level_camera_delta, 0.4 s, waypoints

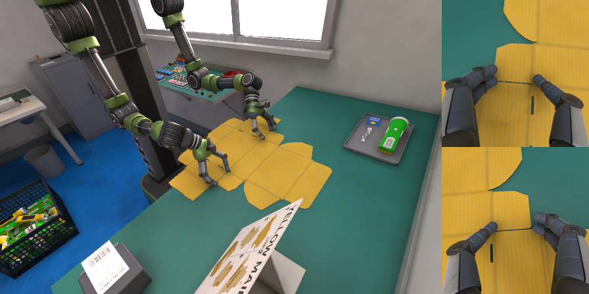R -72 579 542, 43 81 -39, -66 -1 -75, 60, tips 0 -39 145, 12 38 146, -12 37 146. L 141 578 782, 43 82 -38, -67 0 -75, 59, tips 0 39 146, 12 -37 146, -12 -38 146. Base. Camera 602, -8 63 77, 99 12 0

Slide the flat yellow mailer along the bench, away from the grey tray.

R501493496503500501499t500500500i500500500m500497501 L506492499501500502499t500500500i500500500m500503500 B500500500
